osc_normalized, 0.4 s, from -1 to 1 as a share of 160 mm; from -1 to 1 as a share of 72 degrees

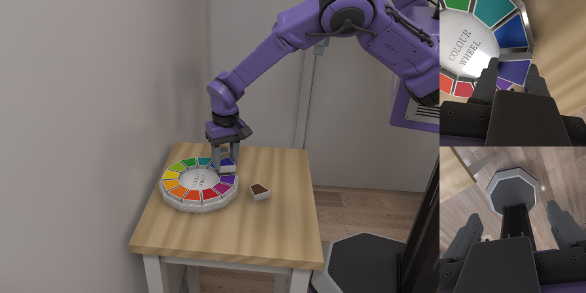R 355 -55 293, 0 0 -100, 0 -100 0, 94. L 516 343 65, 0 0 -100, -70 -71 0, 41. Camera 204 1088 606, 34 -78 -52, -92 -40 -1

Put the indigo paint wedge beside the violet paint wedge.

[0.000, 0.000, 0.000, 0.000, 0.000, 0.000, -1.00, 0.002, 0.001, -0.036, 0.000, 0.000, -0.008, 0.41]
